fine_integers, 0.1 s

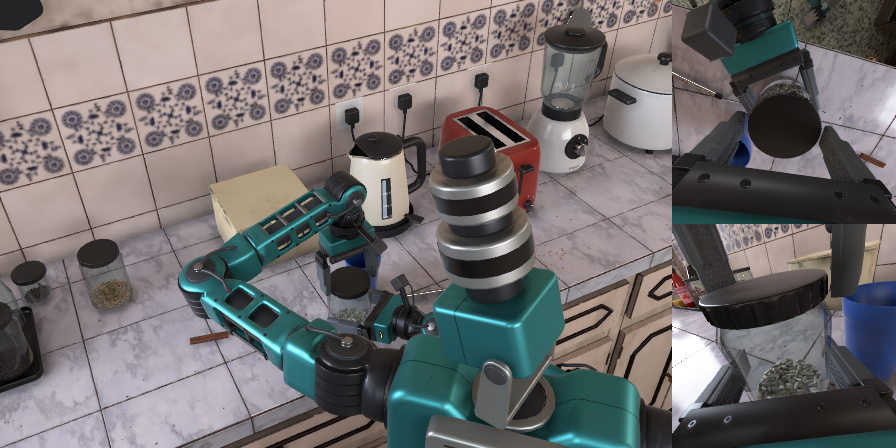R 410 355 58, 17 97 -18, 98 -18 0, 90. L 411 347 144, 0 0 -100, -75 66 0, 94. Camera -541 2 1060, 74 28 -61, 33 -94 -4
40983,35550,5778,-14832,-12337,-12351,8979,41053,34690,14429,-12870,28644,11,9400

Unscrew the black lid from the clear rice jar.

40983,35529,5852,-14821,-12332,-12362,8009,41058,34697,14346,-7304,30546,-5,9400
